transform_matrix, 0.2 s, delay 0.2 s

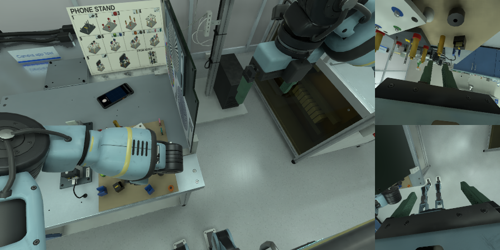R 393 -180 348, 0 0 -100, 0 -100 0, 110. L 405 228 94, 28 80 -54, -95 32 -2, 24. Base. Camera 195 80 655, 46 -18 -87, -30 -95 4
right matrix: 1.000 0.000 0.000 0.393 0.000 -1.000 0.001 -0.180 0.000 -0.001 -1.000 0.348; gripper: 0.110
left matrix: -0.154 -0.949 0.276 0.405 -0.513 0.315 0.798 0.228 -0.844 -0.019 -0.536 0.094; gripper: 0.024
base: 0.000 0.000 0.000

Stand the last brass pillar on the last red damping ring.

right matrix: 1.000 0.000 0.000 0.393 0.000 -1.000 0.000 -0.179 0.000 0.000 -1.000 0.348
left matrix: -0.218 -0.969 0.115 0.410 -0.901 0.245 0.358 0.241 -0.376 -0.026 -0.926 0.088
